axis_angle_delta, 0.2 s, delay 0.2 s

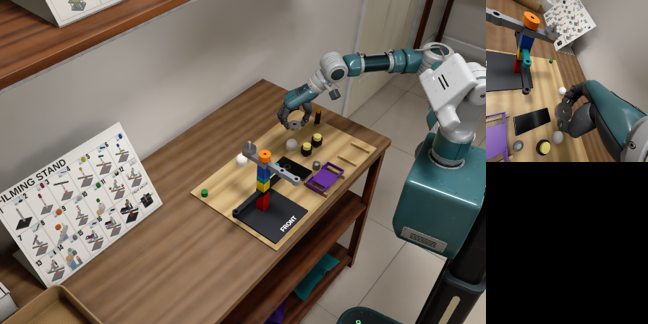R 513 -214 197, 1 -1 -100, 80 60 0, 34, tips 15 23 124, 24 71 125, 6 72 124, -10 42 56, -22 42 51. Base. Camera 53 933 1179, 36 -63 -69, -87 -50 1

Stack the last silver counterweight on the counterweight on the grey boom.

position: 2.4 10.5 5.2; rotation: 0.22 0.06 -0.97 1.8; gripper: 1.9; thumb: 0.2 2.1 -0.6; index: -0.2 -1.2 -0.3; middle: 0.0 -1.0 -0.3; ring: 0.0 0.0 0.0; little: 0.1 -0.1 0.0
base: 0.0 0.0 0.0
